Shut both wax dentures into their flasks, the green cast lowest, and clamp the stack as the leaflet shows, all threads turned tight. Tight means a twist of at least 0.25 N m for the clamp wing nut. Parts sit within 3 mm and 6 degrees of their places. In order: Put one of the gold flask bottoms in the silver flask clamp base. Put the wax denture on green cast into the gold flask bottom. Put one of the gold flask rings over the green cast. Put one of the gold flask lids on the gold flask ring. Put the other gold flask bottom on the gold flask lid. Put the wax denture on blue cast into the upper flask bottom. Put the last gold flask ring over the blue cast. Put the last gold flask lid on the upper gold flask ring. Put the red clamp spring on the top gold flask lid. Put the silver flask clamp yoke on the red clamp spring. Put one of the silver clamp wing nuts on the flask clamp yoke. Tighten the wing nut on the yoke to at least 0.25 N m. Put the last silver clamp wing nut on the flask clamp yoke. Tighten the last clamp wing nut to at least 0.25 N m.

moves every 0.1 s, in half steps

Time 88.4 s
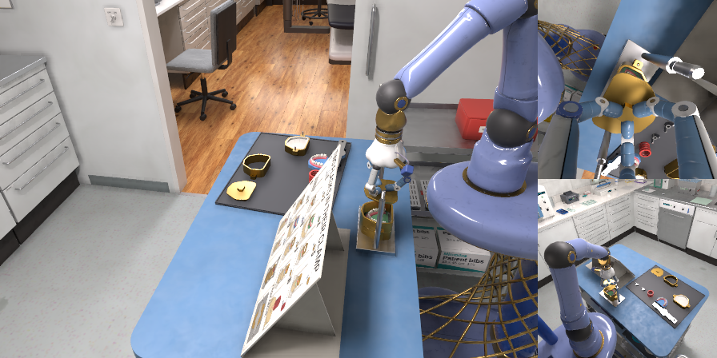C535 R563665464500600500402500521015t500484631i514508632m488507632e626553479

R499560502t500513491i481488483
R501538503
R500518500
R500508500
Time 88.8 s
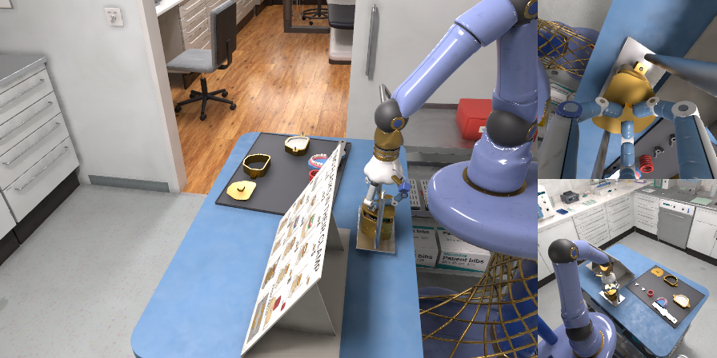C535 R563675464500600500402500521015t500484631i514508632m488507632e621555475

hold
hold
hold
R500502500
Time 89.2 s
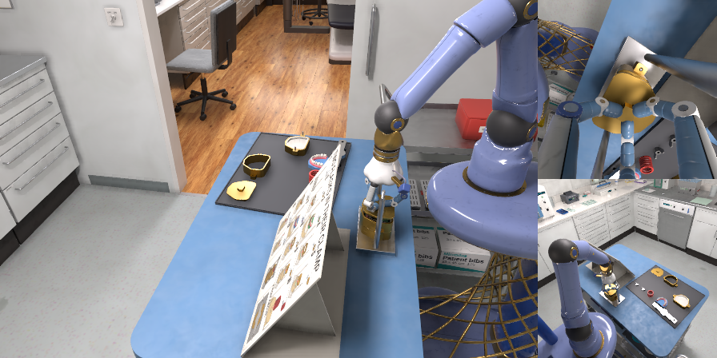C535 R563676464500600500402500521015t500484631i514508632m488507632e621555474

R500506500
R500508500
R500508500
R500508500
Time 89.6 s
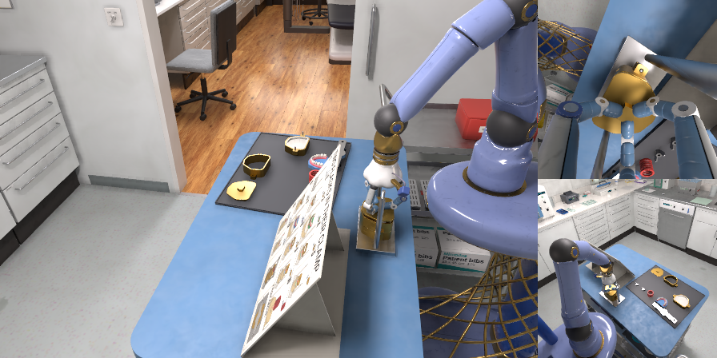C535 R563678464500600500402500521015t500484631i514508632m488507632e620556474

R500508500
R502506501
R502508501
hold
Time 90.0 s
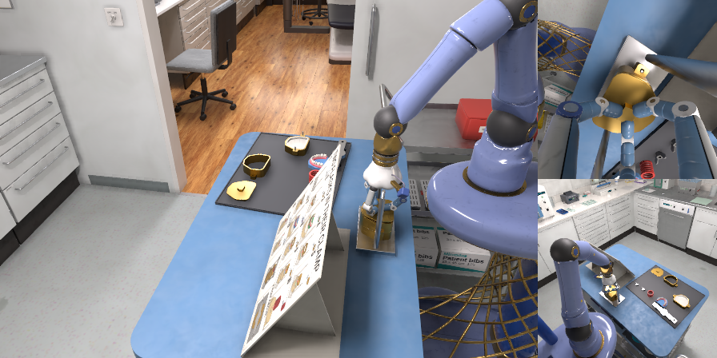C535 R563679464500600500402500521015t500484631i514508632m488507632e619556473

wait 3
R500504500t500510494i485490488m515492489
Rt500503498i494496497m506497497
Rt500499500i500500501m500500501
Ri501501500m499501500
Rt500498500i502501500m498501500
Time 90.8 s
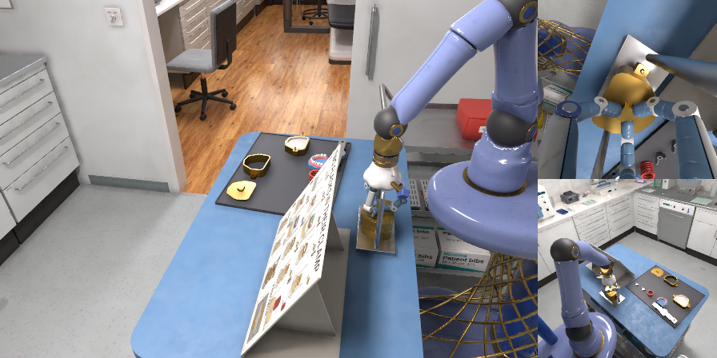C535 R563679464499600500402499521017t500483631i515509631m487508631e618556473

Rt500497500i503502500m498502500
Rt500493501i506503501m493504501
Rt500491501i508505501m490506501
Rt500491503i509505502m489506502
Rt500493502i508504502m491505502
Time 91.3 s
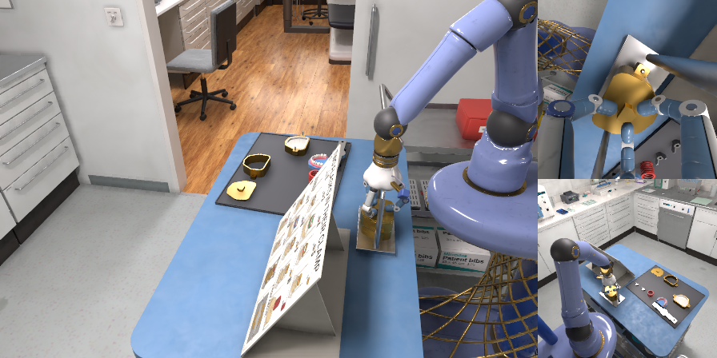C535 R563679464500600500402500521032t500476631i521512631m480512631e618556473

R500502500t500494502i506503502m493504502
R500496500t500495502
R500486500t500499502i501501502m498501502
R500474500i497499500m503498500
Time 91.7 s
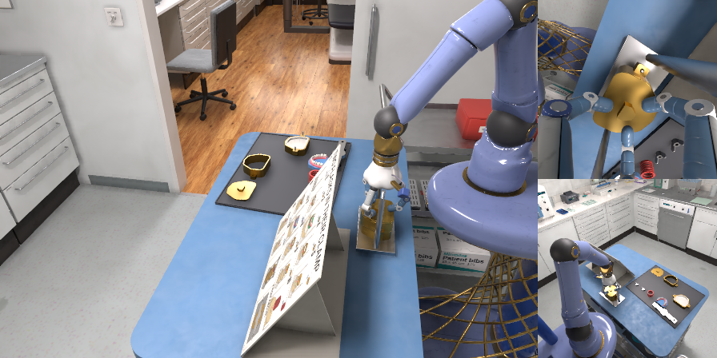C535 R563678464500600500402500521044t500470633i526515633m474515633e619556474

R502466501t500502500i496498500
R500474500t500503499i499499499m501499499
R500486500t500505498i496498498m504498498
R500492500t500502499i499499500m501499500
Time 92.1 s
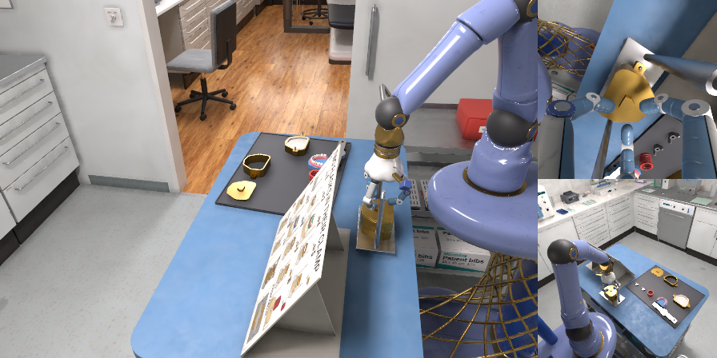C535 R563673464499600500402499521036t500474633i523513632m477513632e623555476

Rt500501499i497498499m503498499
R500498500t500503498i494496497m506497497
Rt500500501i501500501m500500501
hold
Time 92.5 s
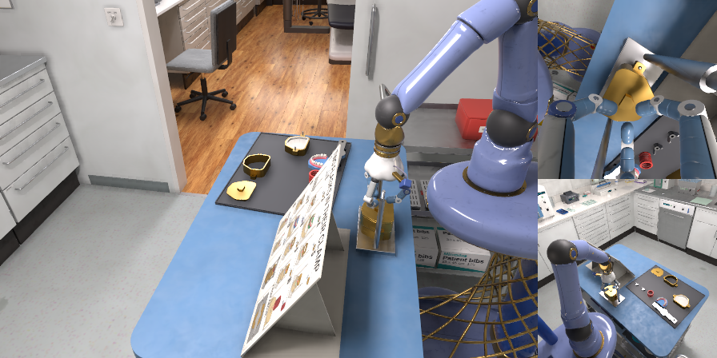C535 R563672464500600500402500521028t500477631i518510631m481511630e623554476

hold
Rm498501501
Rt500493506i506504506m493504506
Rt500477514i521513514m479512514
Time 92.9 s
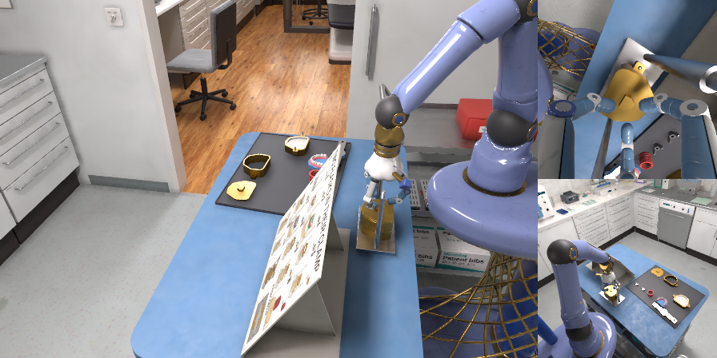C535 R563672464500600500402500521041t500471637i525514636m475514636e623554476

Rt500457515i533520515m466520515
Rt500455507i538522508m462522508
Rt500469500m473516501
Rt500483497i518510497m482510497
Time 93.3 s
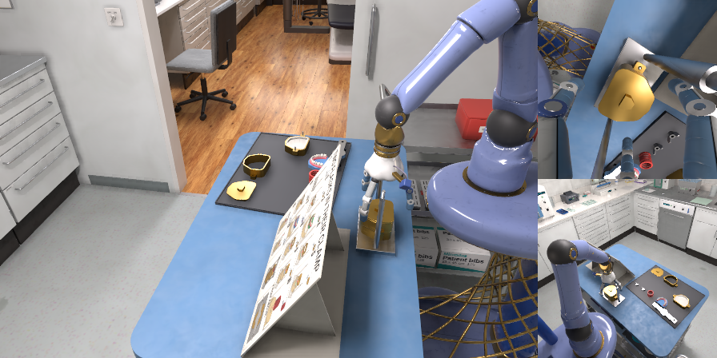C535 R563672464500600500402500521134t500423648i564537648m435537648e623554476

Ri509505498m491505498
hold
hold
R500484500t500512500i494497500m506497500
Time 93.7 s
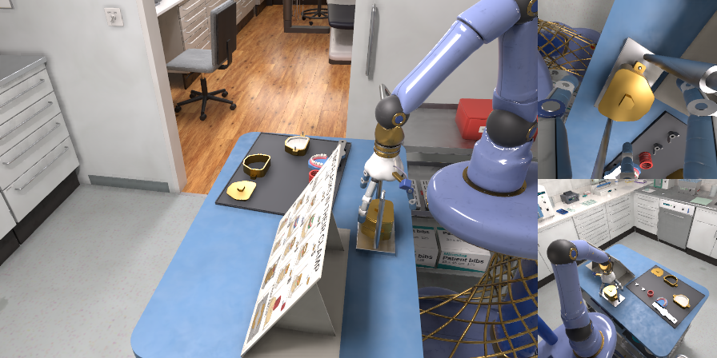C535 R563672464500600500402500521142t500419646i571541647m429541646e623554476

R500464500t500515500i490494500m511494500
R502436501i490494500m510494500
R502416501t500507500i491495500m509494500
R500398500t500504500i491495500m510494500
